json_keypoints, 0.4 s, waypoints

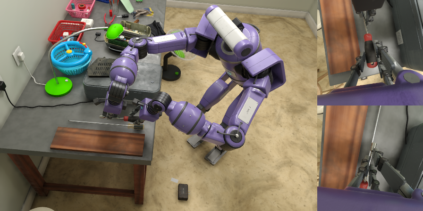R 756 -212 105, 7 -28 -96, -69 -71 16, 5. L 661 -107 110, 15 -50 -85, -68 -68 28, 31. Camera 1153 526 1141, -46 -46 -75, -75 66 6
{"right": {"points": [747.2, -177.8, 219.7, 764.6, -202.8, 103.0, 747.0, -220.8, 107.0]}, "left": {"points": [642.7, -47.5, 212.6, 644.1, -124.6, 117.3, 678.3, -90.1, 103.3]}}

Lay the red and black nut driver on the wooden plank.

{"right": {"points": [811.4, -161.3, 188.1, 828.0, -189.3, 72.2, 813.5, -203.3, 75.2]}, "left": {"points": [707.9, -30.7, 180.6, 712.3, -104.7, 84.0, 740.4, -77.3, 72.9]}}
